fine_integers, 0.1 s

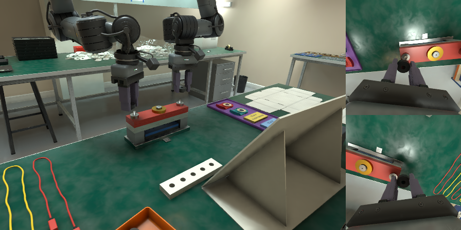R 242 -125 938, 0 -1 -100, 53 -85 1, 33. L 211 101 943, 0 0 -100, -26 -96 0, 32. Base. Camera 788 -382 1179, -72 55 -42, 60 80 3
24168,-12459,93803,30151,8611,24,3283,21106,10097,94330,-31090,4179,-42,3222,0,0,0

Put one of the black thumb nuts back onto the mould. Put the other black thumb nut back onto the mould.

21996,-10206,94503,29401,11103,-51,8,21210,9396,94530,-31146,3728,16,22,-15,23,-2
